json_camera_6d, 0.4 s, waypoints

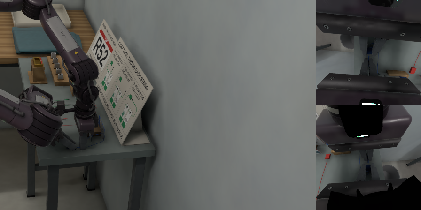R -291 134 1779, 59 57 57, 30 51 -81, 13. L -256 136 1793, -12 86 50, -31 -51 81, 3. Base. Camera 1050, 12 -86 -50
{"right": {"position": [-0.291, 0.134, 1.779], "rotation": [0.753, -0.646, -0.125, 0.300, 0.506, -0.809], "gripper": 0.013}, "left": {"position": [-0.256, 0.136, 1.793], "rotation": [-0.945, 0.058, -0.321, -0.305, -0.505, 0.807], "gripper": 0.003}, "base": [0.000, 0.000, 0.000]}

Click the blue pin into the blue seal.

{"right": {"position": [-0.291, 0.135, 1.779], "rotation": [0.753, -0.646, -0.125, 0.299, 0.506, -0.809], "gripper": 0.000}, "left": {"position": [-0.263, 0.137, 1.790], "rotation": [-0.945, 0.058, -0.322, -0.306, -0.505, 0.807], "gripper": 0.006}, "base": [0.000, 0.000, 0.000]}
